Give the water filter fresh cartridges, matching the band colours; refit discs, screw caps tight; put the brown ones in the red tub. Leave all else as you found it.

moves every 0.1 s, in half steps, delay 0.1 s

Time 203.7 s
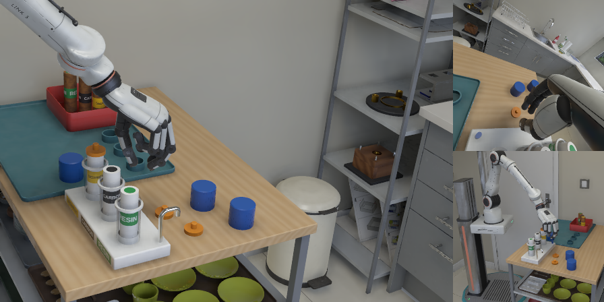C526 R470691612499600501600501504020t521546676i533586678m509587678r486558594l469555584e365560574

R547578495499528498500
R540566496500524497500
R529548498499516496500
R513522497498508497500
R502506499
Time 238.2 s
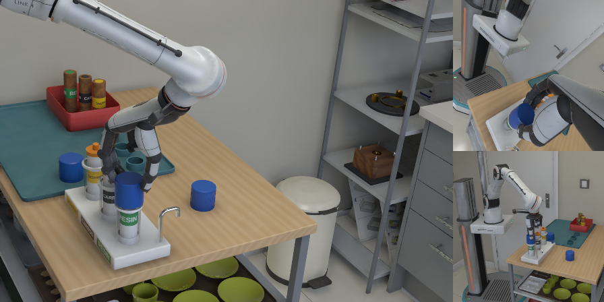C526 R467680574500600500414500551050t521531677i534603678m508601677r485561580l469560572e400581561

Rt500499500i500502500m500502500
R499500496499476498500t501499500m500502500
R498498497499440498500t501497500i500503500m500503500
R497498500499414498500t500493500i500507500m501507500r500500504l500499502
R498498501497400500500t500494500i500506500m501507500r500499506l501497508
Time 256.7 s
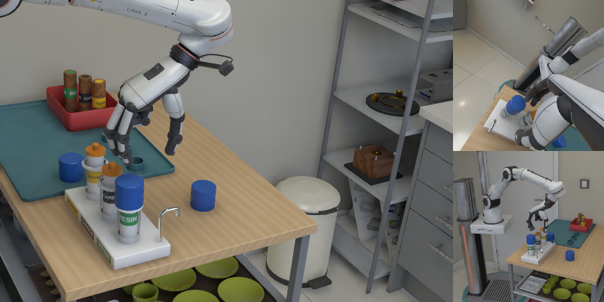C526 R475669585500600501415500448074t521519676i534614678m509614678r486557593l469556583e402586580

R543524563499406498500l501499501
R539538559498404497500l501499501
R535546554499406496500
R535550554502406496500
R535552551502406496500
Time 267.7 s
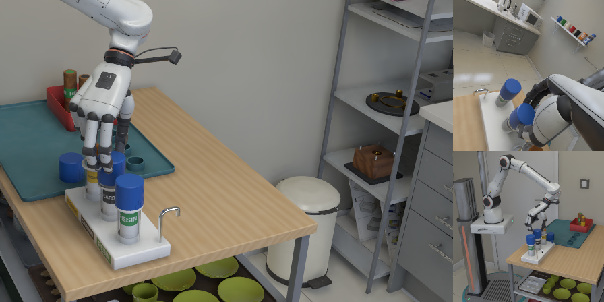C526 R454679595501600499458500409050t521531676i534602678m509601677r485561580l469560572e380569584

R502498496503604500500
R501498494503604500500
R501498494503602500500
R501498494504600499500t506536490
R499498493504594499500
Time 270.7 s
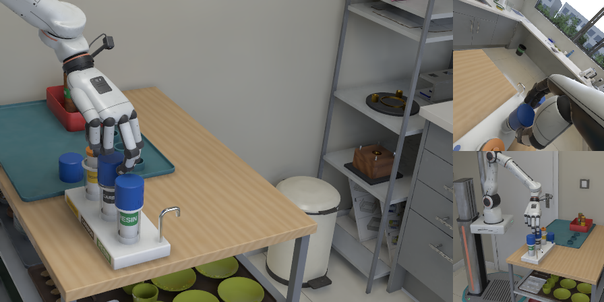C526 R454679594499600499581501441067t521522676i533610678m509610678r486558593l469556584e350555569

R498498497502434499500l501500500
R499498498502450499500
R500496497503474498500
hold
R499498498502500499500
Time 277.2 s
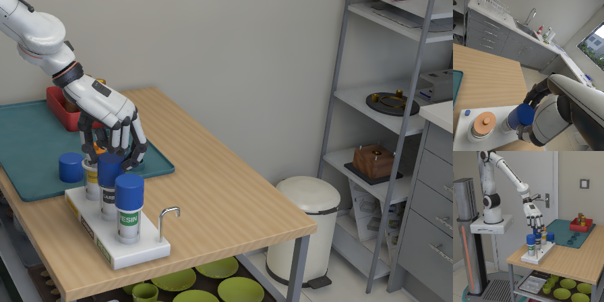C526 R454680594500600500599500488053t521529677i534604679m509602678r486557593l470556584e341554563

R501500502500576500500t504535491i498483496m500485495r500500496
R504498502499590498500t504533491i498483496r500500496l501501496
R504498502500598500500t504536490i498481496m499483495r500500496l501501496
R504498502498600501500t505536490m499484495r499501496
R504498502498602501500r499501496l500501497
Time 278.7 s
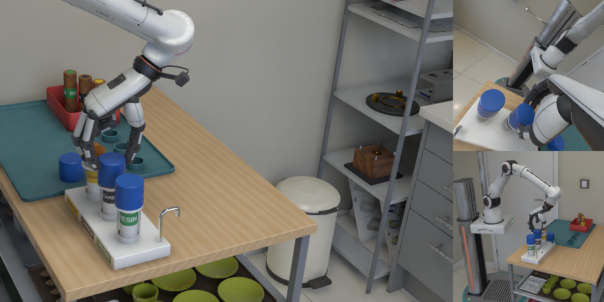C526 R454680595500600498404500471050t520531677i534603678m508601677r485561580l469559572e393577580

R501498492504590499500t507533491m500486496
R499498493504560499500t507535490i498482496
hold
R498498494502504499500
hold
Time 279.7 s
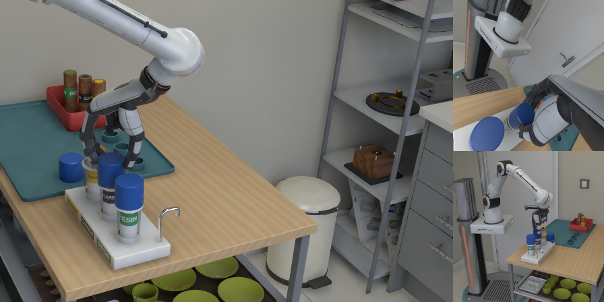C526 R455680595499600500406499535050t520531676i533603678m508601678r485561580l469560572e394576571

R496498495499462498500t500499500i500502500m500502500
R498498497500428500500t501498500i500502500m500501500
R498500501498408501500t501495500i500504500m500503500r500500501l500500501
R498500501497398500500t501492500i500505500m501506500r500498506l500500504
R497498502497394500500t501494500i500503500m501506500r500498505l501497507
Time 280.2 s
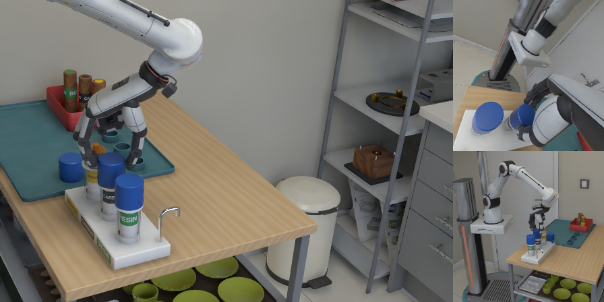C526 R454680594500600501401500489058t520527677i533607678m508605678r485561580l468560572e394577577

R497496502497396500500t501498500m501503500r500498509l502495506
R497496500497398500500l501497506
R497496500496396498500r500499507l501499505
R497496500496396498500r500500503
R497496500497396500500r500500503l501500502
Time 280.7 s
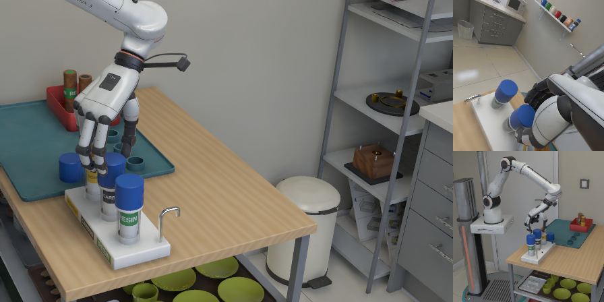C526 R454680594500600501456501410067t521522677i533610678m509611678r486558591l469555582e381569584

R497498500497396500500
R497498500499396498500r500499501
R496498498499396498500l500500501
R496496498499396498500
R496498498500400497500
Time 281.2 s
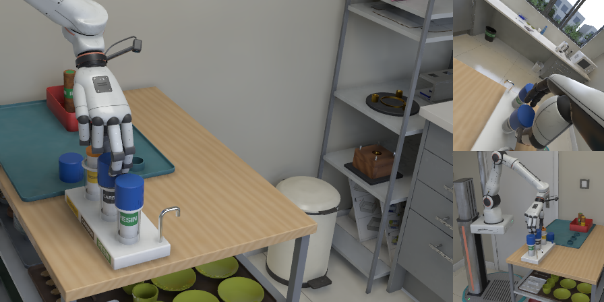C526 R454680594499600500551500414067t521523677i533610678m509611678r486557594l470555584e359558575

R496498498500406497500
R496498498500420497500
R496498498502434499500
R498498497502452499500
R500498497503476498500
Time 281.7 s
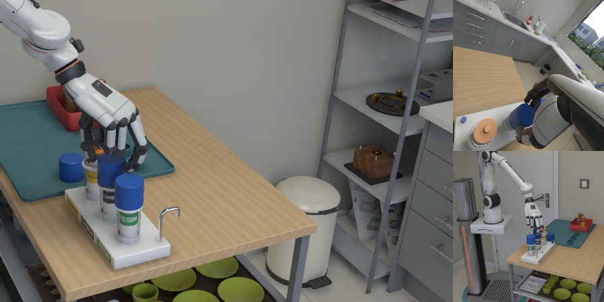C526 R453680594499600499598501480067t521523677i533610678m509611678r486557594l469555585e343554564

R500498500503494498500
hold
R499498498
R499498498500500500500
Rt500502500i500498500m500498500
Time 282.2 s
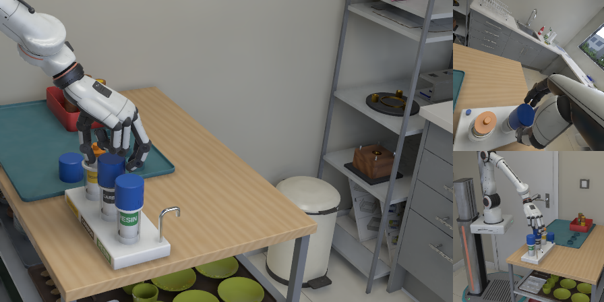C526 R454680594500600501600500490067t521523677i533610678m509611678r486557594l469555585e341554563

Rt500507500i500493500m500492500
R500500500500502500500t500512500i500488500m500488500
Rt500507499i500497499m500497499r500500499l501500499
R500498500500502500500t501518496i499493498m500494497r500501496l501501497
R497500500500524500500t503531492i499487497m499489495r500500496l501501496
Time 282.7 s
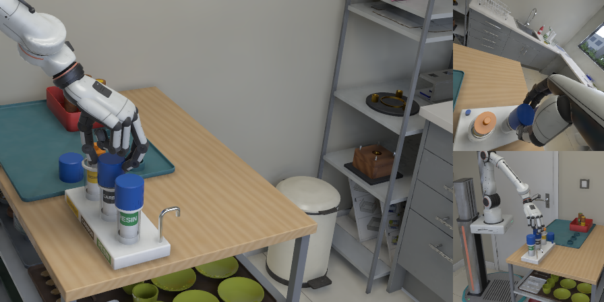C526 R454680594500600500599500490053t521528677i534603678m509602678r486557594l469555585e341554563

R500498500500552500500t503534491i498484497m499486496r500500496l501501496
R503498500500574500500t503534491i498482496m499484496r500500496l501501496
R504498502500588500500t503535491i498481496m500485496r500501496
R503498500500596500500i498482496r500501496l500501497
R503498500500602500500t504536490r500501496l500501497
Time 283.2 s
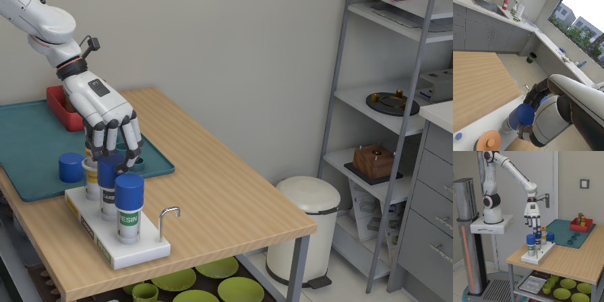C526 R453680594500600501581500441050t520530676i534602678m508600677r486557587l470557578e349555568

R503498500498604501500
R503500500500604503500t506537490r500501496l500501497
R503500500500602503500
R504500499501604502500r500501497l500501497
R503500498501602502500t507536490r499502498
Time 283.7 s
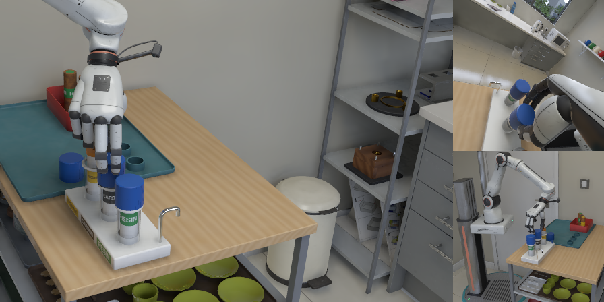C526 R453680594501600500495500400050t519530676i534601678m508601677r486559581l469559574e372564582

R503500498501604502500
R503500498501604502500
R503500495503604500500
R503500495504604499500
R502500493504604499500
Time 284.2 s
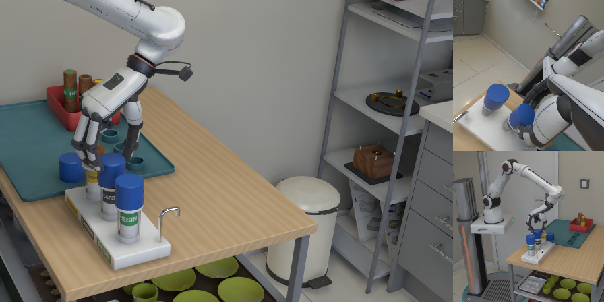C526 R454680595500600498414499449050t520531676i534602678m508601677r485560580l469559572e390576582

R501500494503598500500
R501500494503594500500
R501500494504568499500t508536490m500486496r500501499
R499500493503530498500
hold
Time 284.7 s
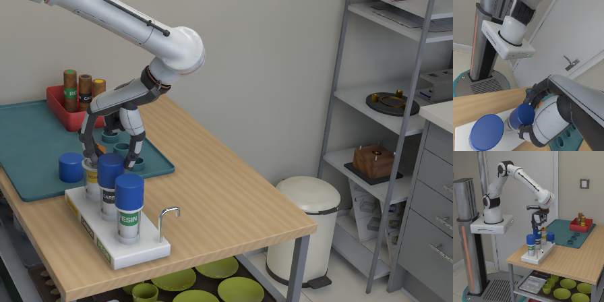C526 R454680595498600499406499533050t520531676i534602678m508601677r485560580l469559572e394576572

hold
Rt505525494i498487497m500490497
R498500494502498499500t501507499i499496499m500497499
Rt500499500i500501500m500501500
R498500494499492498500t500499500i500501500m500501500
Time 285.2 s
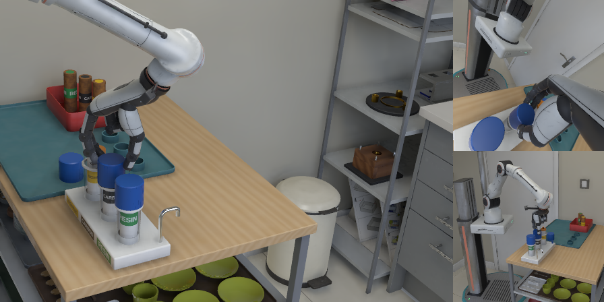C526 R454680595499600500406499535051t520530676i534603678m508602677r486561579l469559572e394576571

R498500497499464498500t500498500i500501500m500501500
R499500498499432498500t500498500i500502500m500501500
R500498500499412498500t501493500i500506500m500505500r500499502l500499502
R498498501497404500500i500506500m501507500r500498506l501498505
R496498501496402501500m501507500r500498505l500498504
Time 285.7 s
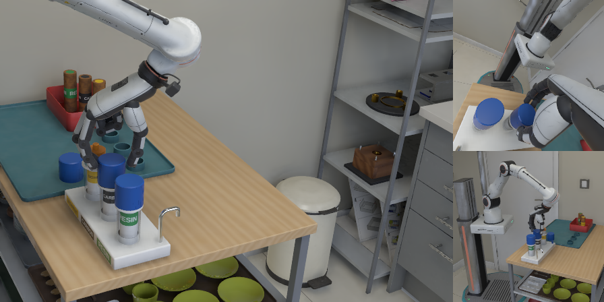C526 R455680594501600501402501481062t521525676i534608678m508607678r486560580l469559573e394577577

R496498501496402501500t500499500i500501500m501502500r500498509l501498507
R496496501497400500500i500499500r500500506
R497496500497400500500r500500505l501500504
R497496500497402500500r500500503l501500502
R497496500497404500500r500500503l500500502
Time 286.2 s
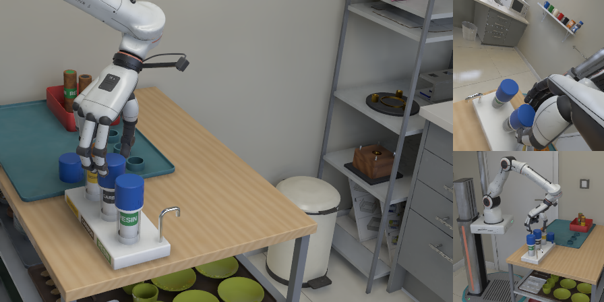C526 R454680594500600501458501409067t521522676i534610678m509611678r486558590l469556581e382570584

R497496500496402498500r500500502l500500502
R496498498498400497500r500499502l500500502
R496498498499400498500
R496496498499402498500l501499501
R497496500500404497500
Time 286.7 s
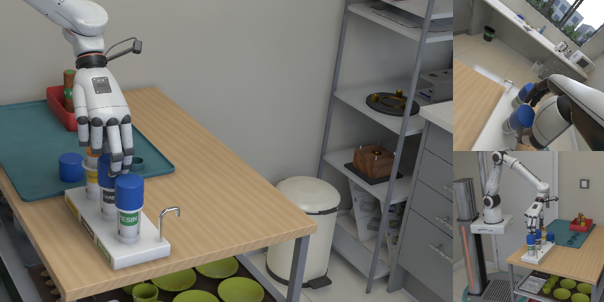C526 R454680594500600500549500413067t521522676i534610678m509611678r486557594l469556584e362559577

R496498498500404497500
R496500498500408500500
R496500498502414499500
R498498497502430499500
R498496497502450499500
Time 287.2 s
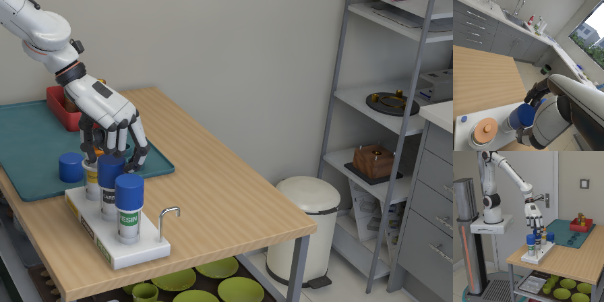C526 R453681594499600500598501481067t521522676i534610678m509611677r486557594l470555584e344554565

R499496498502472496500
hold
R499498498502500499500
hold
hold
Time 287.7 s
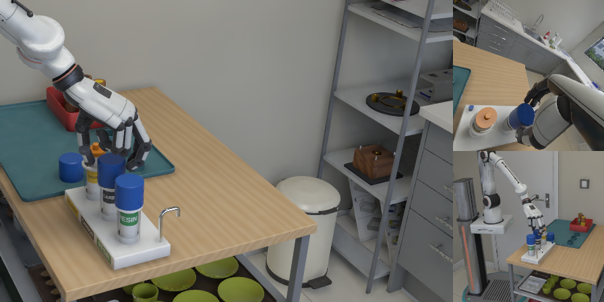C526 R453680594500600500600500499067t521522676i534610678m509611677r486557594l470555584e341554563

R500500500t500502500i500498500m500498500
Rt500508500i500493500m500493500
Rt500512500i500489500m500489500
R500498500500504500500t500511500i500489500m500489500
R499500498500522500500t500498500i500501500m500499500
R499500498500540500500t502510498i499496499m499498499r500501498l500501498
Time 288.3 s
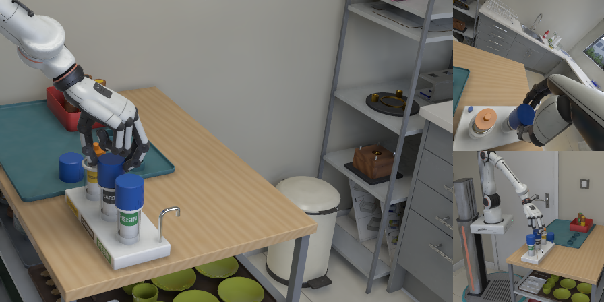C526 R454680594500600500600500495052t520529677i534603678m509602678r486557594l470555584e341554563

R498500501500560500500t503523495i498490498m499492497r500500496l501500496
R500500503500578500500t503532492i498484497m499487496r500500496l501501496
R502498503500590500500r500500496l501501496
R502498503500598500500t504533492i498482496m500486496r500500496l501501496
R504498502500600503500r500500496
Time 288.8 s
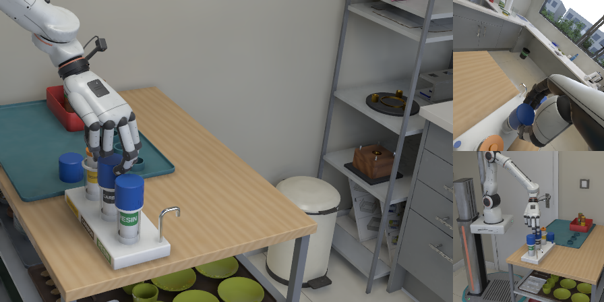C526 R453681594501600501573500432050t519530676i534602678m508601677r486557589l470557579e350555569

R504498502500602503500r500501496l500501497
R504500502500604503500i498484497r500501496l500501497
R503500500501604502500
R504500499501604502500t507534491r499501496l500501497
R504500499501604502500
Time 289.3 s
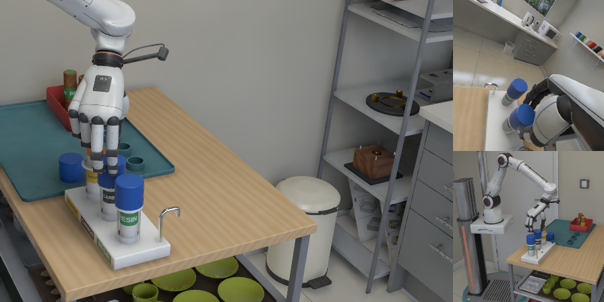C526 R453681594501600500483500401050t518530676i534601678m509601677r486558583l470558575e372564582

R504500499501606502500
R505500496504606502500t508533492i498484496r500502498l500501499
R505500496506602501500
R503500495504596499500
R503500495503584500500i498483496r499502499
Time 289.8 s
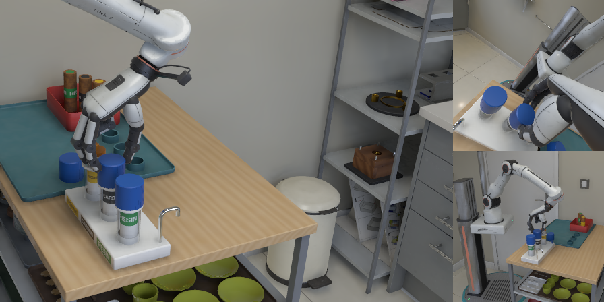C526 R454681595500600498408499460050t520531676i534602678m508601678r486560580l469560572e391576582

R502500493503568500500
R502500493503556498500
R502500493503552498500
R502500493503540498500
R499500493503518498500
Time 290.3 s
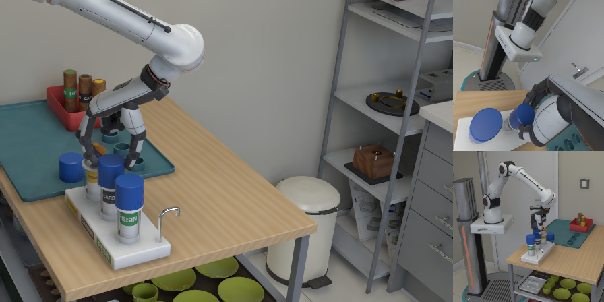C526 R454681595499600499402499519050t519531676i534602678m508601678r485561579l469560572e395577575

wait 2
Rt506523495i498488497m500490497
Rt502507499i500496499m500497499
Rt500499500i500501500m500501500
R501500494500498500500t500499500i500501500m500501500
Rt500498500i500502500m500502500
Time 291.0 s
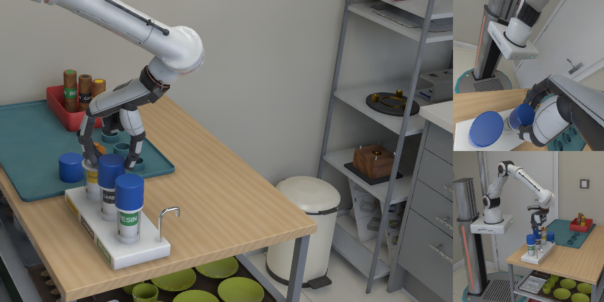C526 R454681595499600500403499523052t519529676i534603678m508602678r485561579l469560572e394576573

R500500497500492497500t501498500i500502500m500502500
R499498498500468497500t501494500i500506500m500505500r500499502l500499502
R497496500500440500500t502494500i500507500m501507500r500498506l501498505
R498496501498422501500t502496500i500504500r501495507l502496506
R497498502497416500500m500502500r500498508l501499505
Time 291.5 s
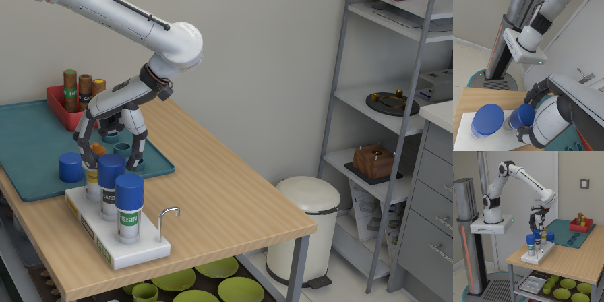C526 R454681594500600500400500499064t520524676i534610678m508609678r486560582l469559574e394577576

R497500502497418500500i500499500m500499500l500500505
R496500501497426500500r500501505l500500504
R497500500497456500500r500500503
R498498501r500500503l500500502
Rr500500502l501500502
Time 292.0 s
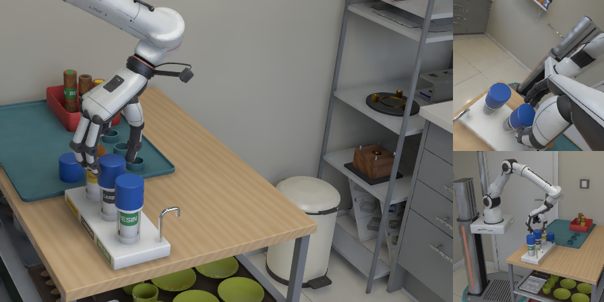C526 R454681594500600500422500437067t521522676i534611678m509610678r486558591l469556582e389574583

Rr500500502
Rl501499501
Rl500499501
R496498498
hold
hold
